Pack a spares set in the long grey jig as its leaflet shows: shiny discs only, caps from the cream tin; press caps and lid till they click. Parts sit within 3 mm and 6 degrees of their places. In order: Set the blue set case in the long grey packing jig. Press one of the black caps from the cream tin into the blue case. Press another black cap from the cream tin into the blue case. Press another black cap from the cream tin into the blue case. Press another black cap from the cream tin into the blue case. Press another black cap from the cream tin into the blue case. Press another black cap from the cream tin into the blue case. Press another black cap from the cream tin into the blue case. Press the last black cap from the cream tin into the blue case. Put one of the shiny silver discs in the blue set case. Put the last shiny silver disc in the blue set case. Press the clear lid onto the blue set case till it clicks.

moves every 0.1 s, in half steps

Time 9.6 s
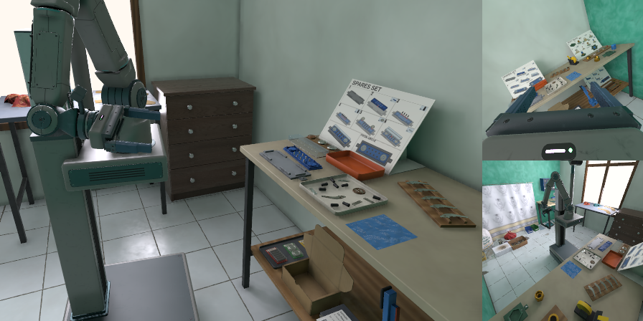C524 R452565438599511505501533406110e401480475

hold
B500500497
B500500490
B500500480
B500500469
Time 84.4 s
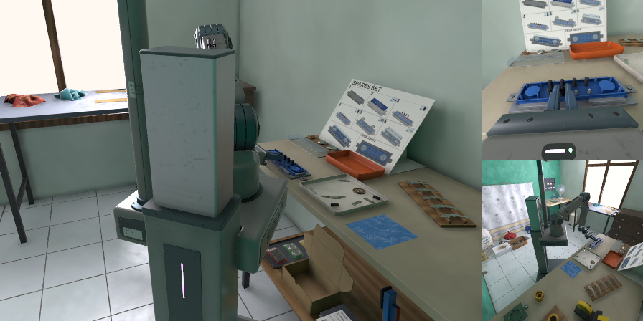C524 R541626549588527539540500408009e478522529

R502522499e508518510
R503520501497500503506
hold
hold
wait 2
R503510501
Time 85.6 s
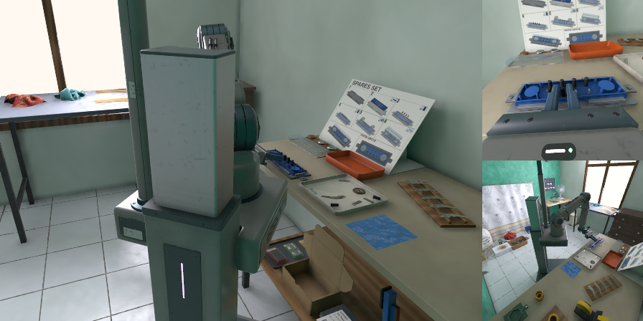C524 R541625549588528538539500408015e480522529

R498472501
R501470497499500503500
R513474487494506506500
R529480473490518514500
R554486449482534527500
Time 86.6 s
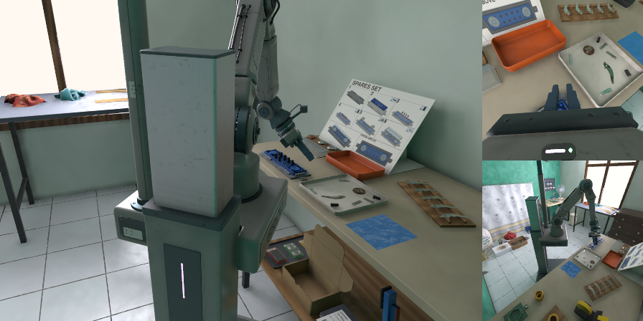C524 R568617522562576480484486402015e510493506

R582500419507544551500
R580504419513540550500e605482419
R580506419521536548500e594490423
R579508422526530544500e591500420
R579512422529526541500e593508413
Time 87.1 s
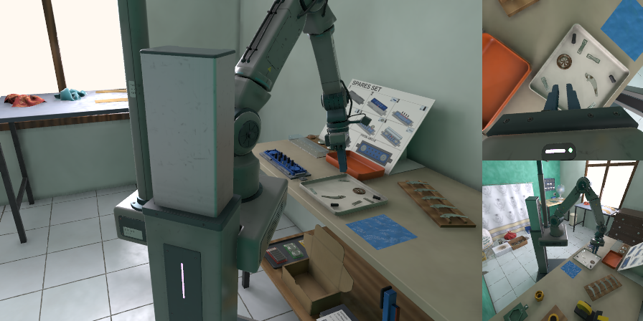C524 R590618501516597481458489410015e537488485

R578514420533522539500e594518406
R574514426535518534500e593526396
R566514433534516531500
R547520452524510521500
R525528474515504512500
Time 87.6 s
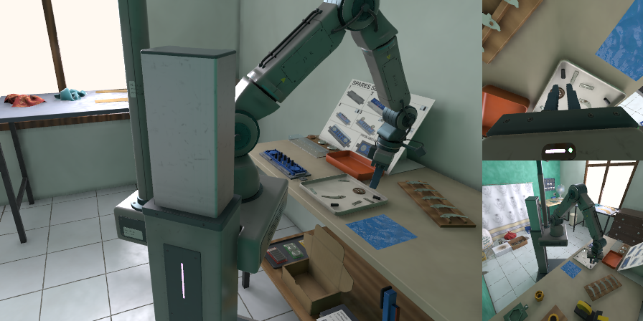C524 R606623484488599507447500415015e560496460

R508520493506502504500
R501508497
hold
hold
hold
R499510498500504500500
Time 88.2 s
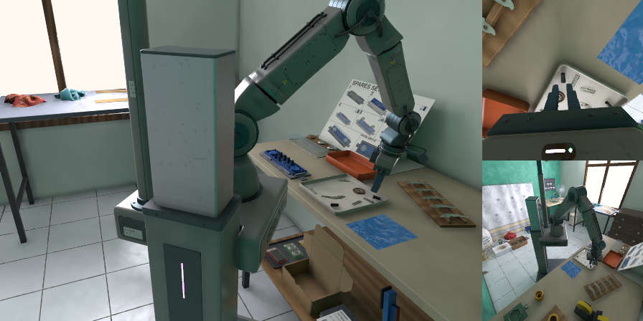C524 R607625483487599509446500416015e563498458

R497522497500508500500
R497524497
R499518498500502500500
R500516500
R500516500
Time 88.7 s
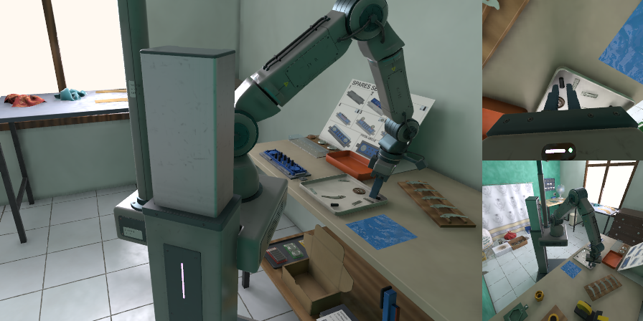C524 R606630483487599509443500418015e566501458

R500510500
R500504500
hold
R500500500500500500496
hold
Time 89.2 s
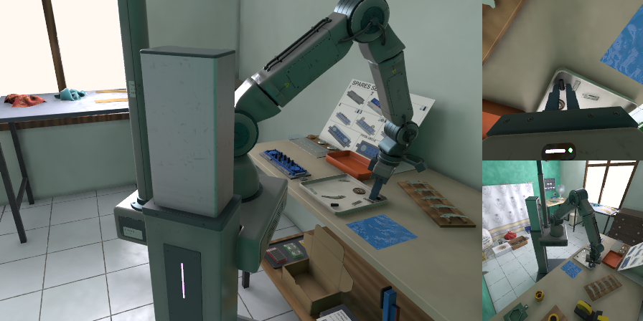C524 R606632483487599509443500418011e567502458

R500500500500500500497
hold
hold
hold
R498492501500500500497
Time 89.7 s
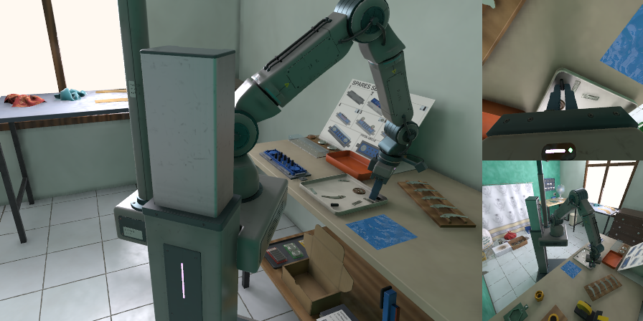C524 R606632483487599509443500418008e567502458

R498476501
R500472500
hold
hold
hold
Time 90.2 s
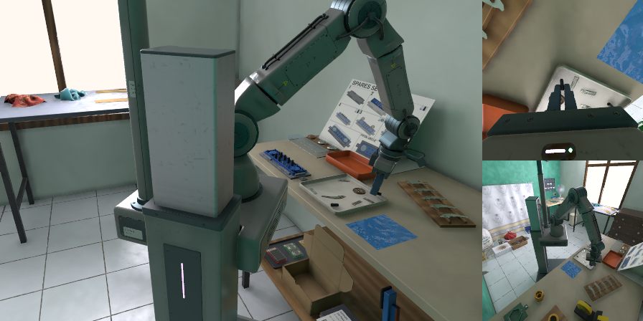C524 R606628483487599509443500418007e564499458

hold
R484498503500518500500
R468496507500540500500
R450498509500562500500
R440502510500574500500
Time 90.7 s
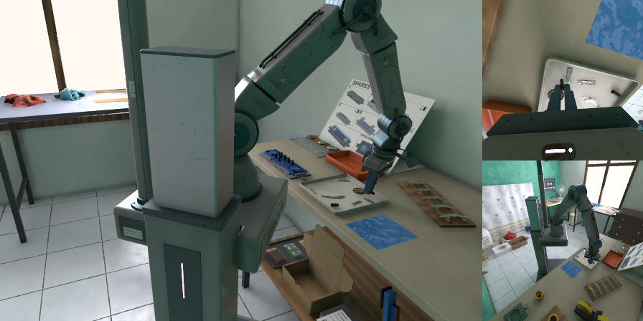C524 R600627484490599512423500436007e561496459

R444506509500570500500
R456510507501558502500
R475518502501534502500
R491522499
R498514501
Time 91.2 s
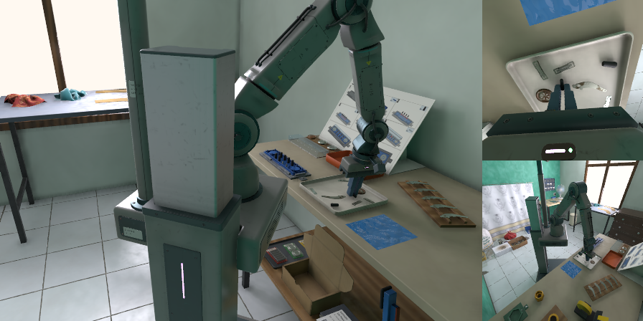C524 R590631485496599516403500474007e558494461

R500504500500500500509
R500500500
hold
hold
R500498500
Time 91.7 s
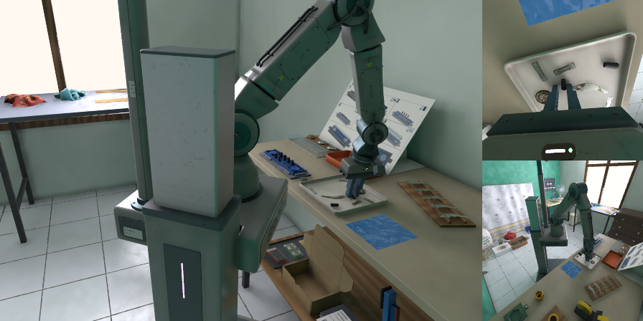C524 R590631485496599516403500474016e558494461

R500480500
R501464497503498501503
R503468484514498504500
R507480472526500508500
R509490476521502505500
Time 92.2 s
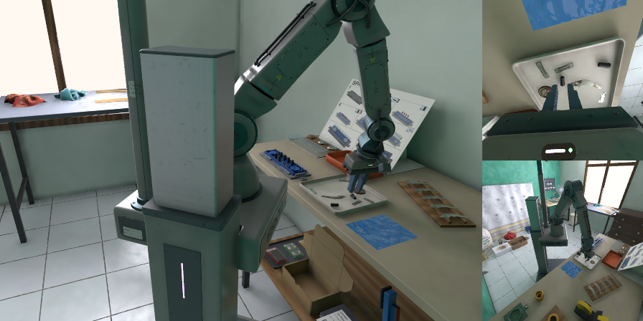C524 R591625482493597525404500473019e557491451

hold
hold
hold
hold
hold
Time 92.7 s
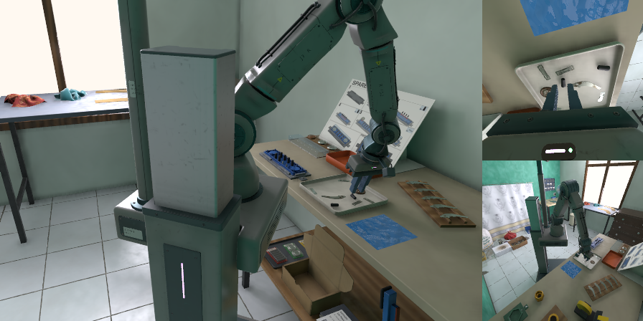C524 R592625481493596528403500474019e557492447

hold
R499510498500504500500
R497520499500508500500
R498522501
R500520500500502500500
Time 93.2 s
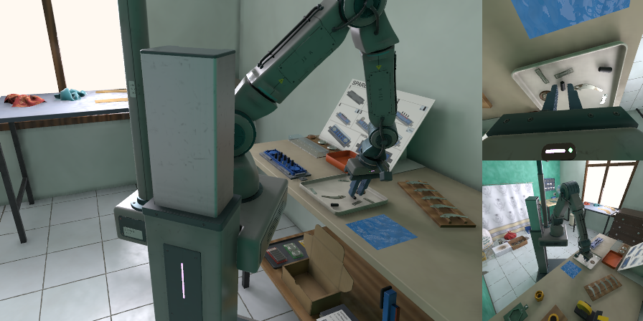C524 R591628481493596529403500477019e560494447

R501518497
R499516498
R500508500
R501502502500500500496
hold
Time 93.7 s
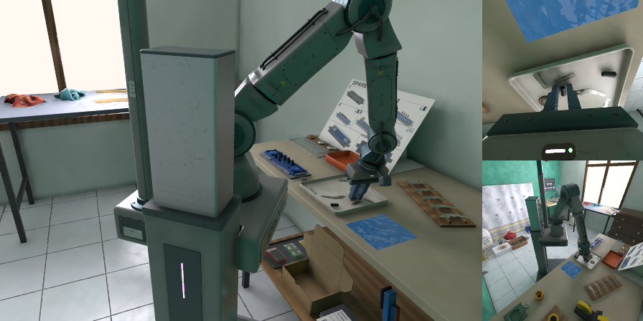C524 R592631481494596529403500478015e562496446

R500502500500500500496
hold
R498500501500500500497
hold
R498498501
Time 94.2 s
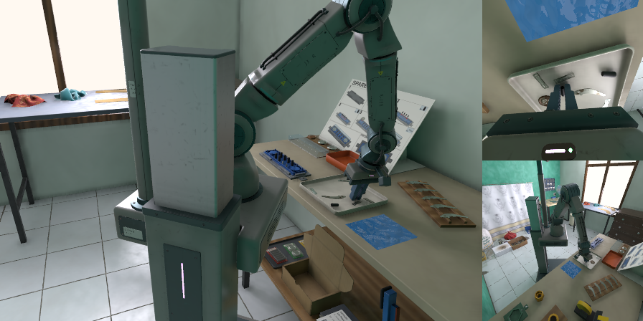C524 R591631481494596529403500478008e562496446

R498480501
R492460507496496501497
R470450523486488503500
R447450542475480502500
R430450554469472502500
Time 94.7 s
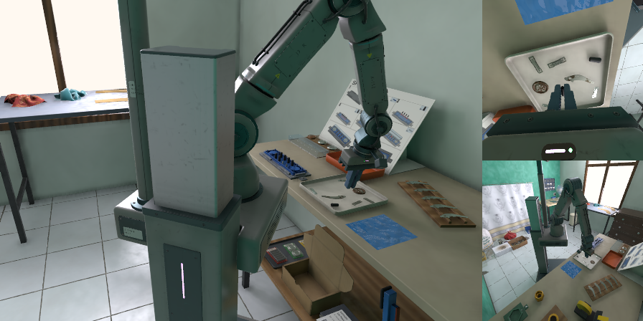C524 R585622486490598519405496470006e551488457

R424452556465468502500
R423454558463466498500
R425458560461460492500
R431468562461452484500
R436478567460444476500
